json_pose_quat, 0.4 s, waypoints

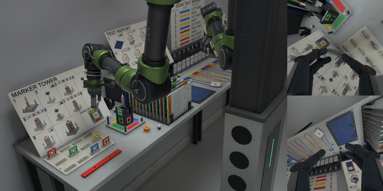R 329 -517 263, 29 -11 -95, 34 94 0, 50, tips 0 -34 145, 12 33 146, -12 33 146. L 523 143 168, 34 -22 -91, -56 73 -39, 29, tips 0 24 145, 12 -27 147, -12 -16 145. Base. Camera -380 841 715, 60 -68 -43, -77 -64 -6
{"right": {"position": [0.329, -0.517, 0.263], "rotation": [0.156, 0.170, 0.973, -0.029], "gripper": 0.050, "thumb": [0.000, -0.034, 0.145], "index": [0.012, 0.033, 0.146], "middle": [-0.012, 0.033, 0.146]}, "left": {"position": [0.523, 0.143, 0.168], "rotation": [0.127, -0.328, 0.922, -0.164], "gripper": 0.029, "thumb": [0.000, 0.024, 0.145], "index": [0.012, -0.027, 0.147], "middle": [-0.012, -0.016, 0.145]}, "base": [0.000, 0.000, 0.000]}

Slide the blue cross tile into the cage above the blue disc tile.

{"right": {"gripper": 0.049}, "left": {"position": [0.521, 0.063, 0.204], "rotation": [0.108, 0.007, 0.993, -0.049], "gripper": 0.014, "thumb": [0.000, 0.019, 0.143], "index": [0.012, -0.016, 0.144], "middle": [-0.012, -0.017, 0.145]}}
